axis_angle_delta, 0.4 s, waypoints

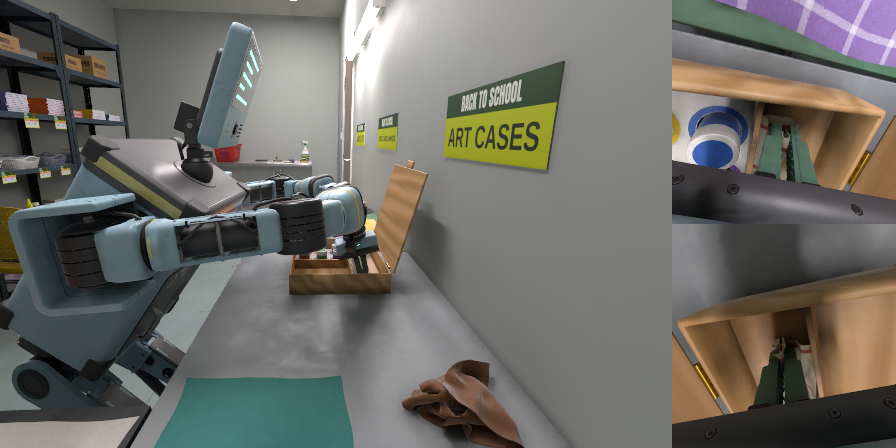R 550 137 25, 25 10 -96, -96 -10 -26, 4. L 526 354 23, 25 -2 -97, 96 9 25, 7. Base. Camera 495 -791 398, -3 97 -23, 100 3 2

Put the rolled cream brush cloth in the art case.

right position: -0.5 0.0 -0.1; rotation: -0.22 0.94 0.27 0.3; gripper: 0.0
left position: -0.4 -0.1 -0.1; rotation: -0.24 0.94 0.24 0.5; gripper: 0.7
base: 0.0 0.0 0.0
